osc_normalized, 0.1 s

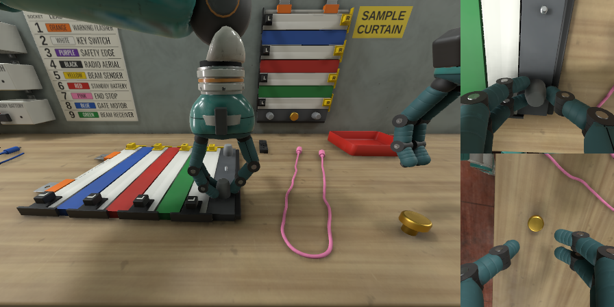R 371 -256 964, 0 0 -100, 98 21 0, 40, tips 0 -30 146, 12 28 147, -12 28 147. L 432 9 894, -1 -1 -100, 1 -100 1, 16, tips 0 17 145, 12 -16 146, -12 -16 147. Base. Head 0 24. Camera 200 0 1055, 91 0 -41, 0 -100 0

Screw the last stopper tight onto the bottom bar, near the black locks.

[0.000, 0.000, 0.000, 0.000, 0.000, 0.000, 0.36, 0.000, 0.000, 0.000, 0.000, 0.000, 0.000, 0.000, 0.000, 0.000, -0.002, 0.000, 0.000, 0.002, 0.003, -0.331, 0.97, 0.000, 0.000, 0.000, 0.000, 0.000, 0.000, 0.000, 0.000, 0.000, 0.000, 0.000, 0.000, 0.000, 0.000]
